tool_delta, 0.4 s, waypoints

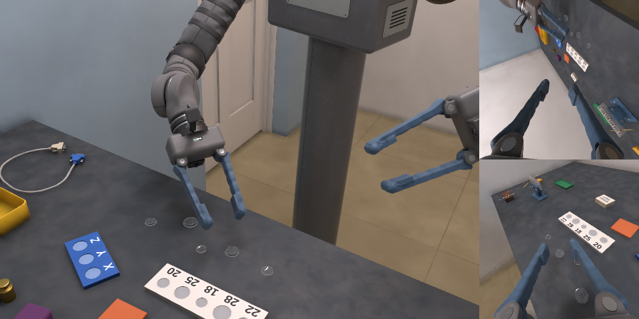R -27 518 620, 37 55 -75, -90 0 -45, 46. L 208 363 545, -90 38 -19, 43 81 -41, 44. Camera 1389, 0 55 84, 100 0 0

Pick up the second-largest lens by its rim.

R489497525500500500491 L500500500500500500500
